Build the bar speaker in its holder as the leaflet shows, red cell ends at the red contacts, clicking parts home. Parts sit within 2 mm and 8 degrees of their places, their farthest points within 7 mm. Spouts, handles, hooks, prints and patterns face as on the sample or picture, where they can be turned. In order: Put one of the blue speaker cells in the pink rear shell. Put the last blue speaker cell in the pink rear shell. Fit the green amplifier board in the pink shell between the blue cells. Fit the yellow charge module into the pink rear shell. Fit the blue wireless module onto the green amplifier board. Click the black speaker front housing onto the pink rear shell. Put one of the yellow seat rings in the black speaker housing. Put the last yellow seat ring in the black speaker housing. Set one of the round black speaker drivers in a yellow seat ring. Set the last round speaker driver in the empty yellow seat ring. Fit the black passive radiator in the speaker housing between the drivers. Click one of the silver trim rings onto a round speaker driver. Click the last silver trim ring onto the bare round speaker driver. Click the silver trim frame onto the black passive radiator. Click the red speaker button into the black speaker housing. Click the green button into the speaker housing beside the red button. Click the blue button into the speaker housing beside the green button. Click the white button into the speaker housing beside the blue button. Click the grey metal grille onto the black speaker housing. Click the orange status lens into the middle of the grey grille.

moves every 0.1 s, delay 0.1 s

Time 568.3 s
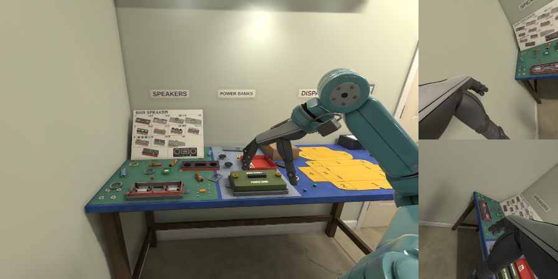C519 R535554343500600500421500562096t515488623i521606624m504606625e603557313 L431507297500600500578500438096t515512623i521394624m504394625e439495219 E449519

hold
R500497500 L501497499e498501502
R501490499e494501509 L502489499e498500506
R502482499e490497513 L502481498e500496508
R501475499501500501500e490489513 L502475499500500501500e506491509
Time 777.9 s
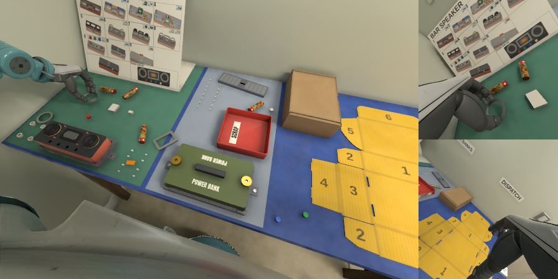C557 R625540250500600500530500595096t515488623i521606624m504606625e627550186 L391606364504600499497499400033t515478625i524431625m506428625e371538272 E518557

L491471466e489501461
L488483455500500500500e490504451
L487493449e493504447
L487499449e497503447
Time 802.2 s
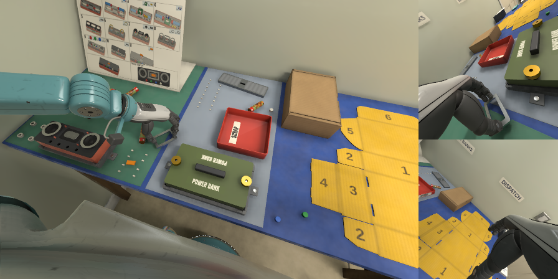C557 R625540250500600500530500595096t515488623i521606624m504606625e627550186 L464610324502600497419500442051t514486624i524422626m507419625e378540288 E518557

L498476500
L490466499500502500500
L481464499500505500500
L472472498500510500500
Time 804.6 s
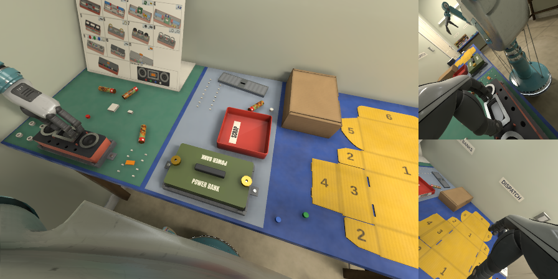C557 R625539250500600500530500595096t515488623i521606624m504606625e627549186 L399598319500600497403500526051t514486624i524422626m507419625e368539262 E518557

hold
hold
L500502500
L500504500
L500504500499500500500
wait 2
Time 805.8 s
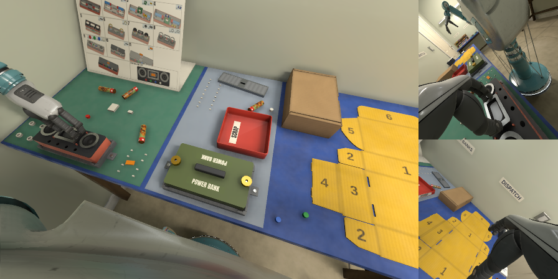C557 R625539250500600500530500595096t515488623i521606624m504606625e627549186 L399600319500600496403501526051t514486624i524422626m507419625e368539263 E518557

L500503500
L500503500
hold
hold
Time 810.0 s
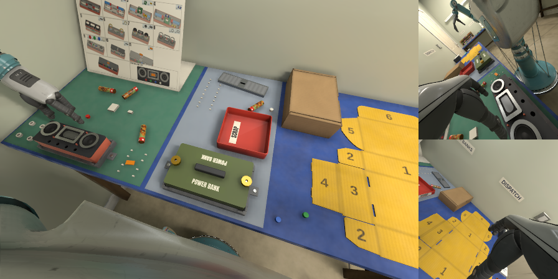C557 R625539250500600500530500595096t515488623i521606624m504606625e627549186 L397594328502600496402503518052t515498626i515407625m506456574e370538269 E518557

L492511537499490496500t500501497i501511484e515496534
L494517529500493498500t500497494i501510490e515498530
L496520520501496499500t499492487i501510496e513500523
L498522510t500489483i501510499
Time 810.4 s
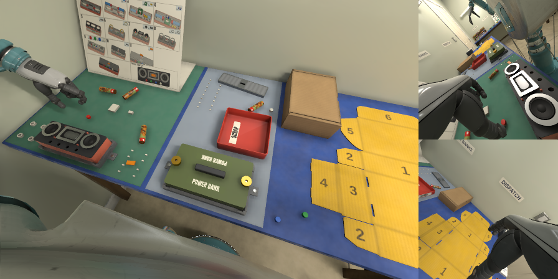C557 R625540250500600500530500595096t515488623i521606624m504606625e627550186 L394599344509600496400509505040t516495624i516423608m506456574e376538284 E518557

L499519504t501490486i501505500
L499515500t501490493i500505500
L500509500t501490497i500504500
Lt501489499
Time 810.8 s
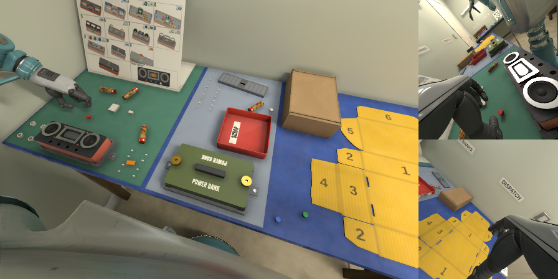C557 R625540250500600500530500595096t515488623i521606624m504606625e627550186 L394607347509600496400509503023t516482607i517432608m506456574e379539289 E518557

Lt500499500i500501500
Lt500500499i501504499m500500498
Lt501500500i500501500m501500500
Lt501497500m500500501
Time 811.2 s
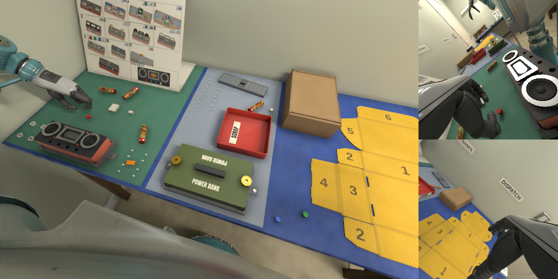C557 R625540250500600500530500595096t515488623i521606624m504606625e627550186 L394608347509600497400509503015t517476606i518435608m506456574e379540289 E518557

Lt501496500m500500501
Lt499500500i500501500
Lt500498499i501504499m500500499
Lt500499500i500501500m500499500
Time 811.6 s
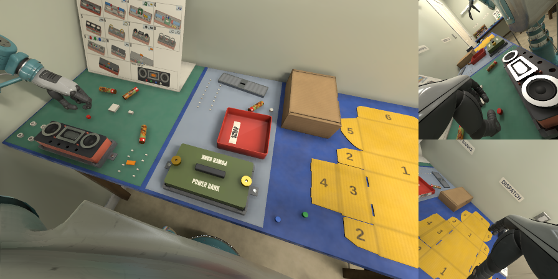C557 R625540250500600500530500595096t515488623i521606624m504606625e627550186 L394608347509600497400509503011t518472606i518436608m506457574e379540289 E518557

Lt500496499i500502499m500500499
L500501500t500499501i499498501m500500501
L501506499
L503512498
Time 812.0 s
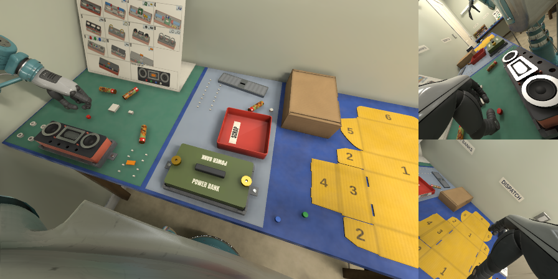C557 R625540250500600500530500595096t515488623i521606624m504606625e627550186 L394608347509600497400509503008t517470606i518438607m506456573e379540289 E518557

L503516498i500499500
L501516499
L500514499
L500512500
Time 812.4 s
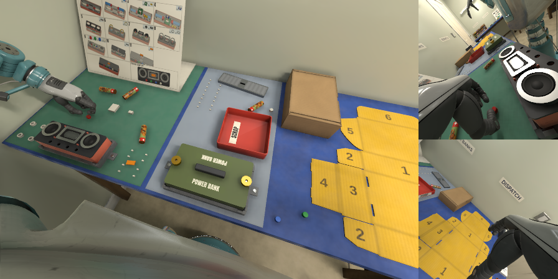C557 R625540250500600500530500595096t515488623i521606624m504606625e627550186 L395614346509600496400509503009t517470607i518436608m506456574e380541290 E518557

L500507500
hold
hold
hold
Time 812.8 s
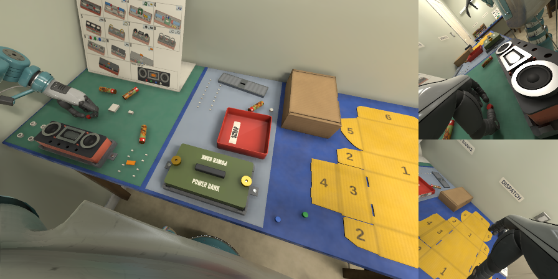C557 R625540250500600500530500595096t515488623i521606624m504606625e627550186 L395617346509600497400509503009t517470607i518436608m506456574e381542291 E518557

Lt500497500i500503500
Lt500495500i500505500
hold
Li501505500
Lt500498500i501505500
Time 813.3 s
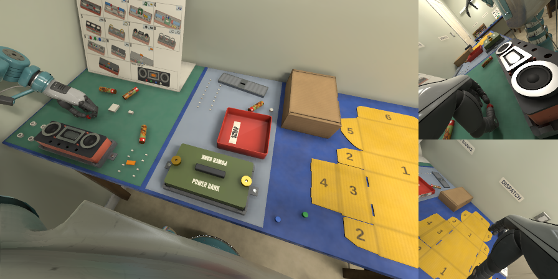C557 R625540250500600500530500595096t515488623i521606624m504606625e627550186 L395617346509600497400509503003t517466607i518440608m506456574e381542291 E518557

Li501505500
Lt500501499i500502499
Lt501499497i501503497m500500498
Li500502497m500500497
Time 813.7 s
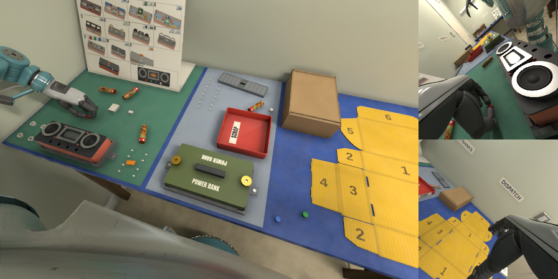C557 R625540250500600500530500595096t515488623i521606624m504606625e627550186 L395617346509600497400509503002t517467607i519443608m506456574e380542291 E518557

Lt501495498i501504498m500500497
Lm500500497
Lt500497499m500500497
Li500504499m500500497
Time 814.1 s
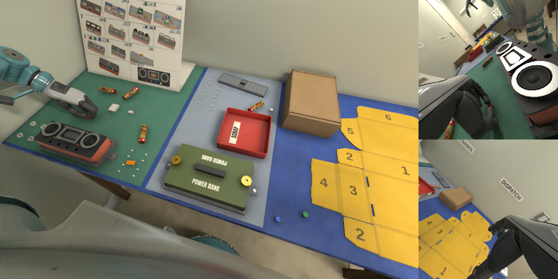C557 R625540250500600500530500595096t515488623i521606624m504606625e627550186 L395617346509600497400509503001t518466606i519443608m506456571e380542291 E518557

Lm500500497
L500500500i500504498m500500497
L500499500t500496498m500500497
L500497500m500500497
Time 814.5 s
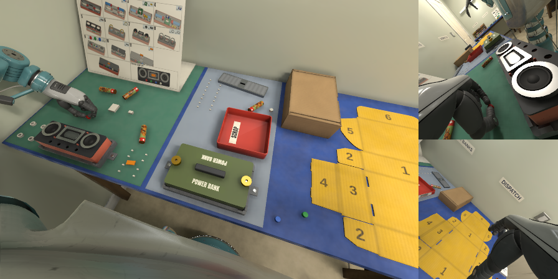C557 R625540250500600500530500595096t515488623i521606624m504606625e627550186 L395617346509600496400509503001t518466606i518443608m506456567e380542291 E518557

L500494500t500497499m500499498
L500493500
L500493500
L500494500m500500501
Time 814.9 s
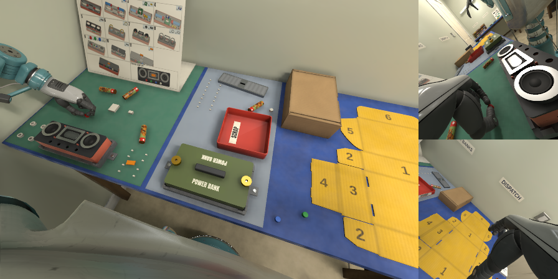C557 R625540250500600500530500595096t515488623i521606624m504606625e627550186 L395615346509600497400509503002t518466607i518443608m506455564e380542290 E518557

hold
hold
hold
L500490500
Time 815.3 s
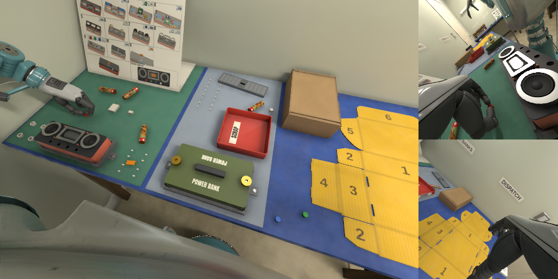C557 R625540250500600500530500595096t515488623i521606624m504606625e627550186 L395613346509600497400509503002t518466607i518443608m506456565e379541289 E518557

L500478498
L497469492500499500500
L495467485500497500500
L493474479500491500500
